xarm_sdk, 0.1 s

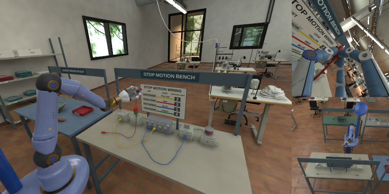R 606 -209 1302, 83 -53 19, -55 -68 49, 7, tips 0 -15 145, 4 2 141, -13 8 145. Base. Camera -165 -641 1604, 83 41 -37, 42 -91 -5
arm.set_servo_cartesian([605.9, -209.0, 1302.4, 69.3, -58.2, 75.2])
arm.set_gripper_position(44)
arm.move_thumb(0.0, -14.6, 144.7)
arm.move_index(4.4, 1.7, 140.7)
arm.move_middle(-13.4, 8.1, 145.1)
base.move(0.0, 0.0, 0.0)

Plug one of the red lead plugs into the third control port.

arm.set_servo_cartesian([604.4, -228.0, 1260.5, 78.3, -58.9, 71.5])
arm.set_gripper_position(0)
arm.move_thumb(-2.0, 3.4, 134.2)
arm.move_index(3.9, 1.2, 140.8)
arm.move_middle(5.6, -12.9, 128.1)
base.move(-0.2, 0.0, 0.0)
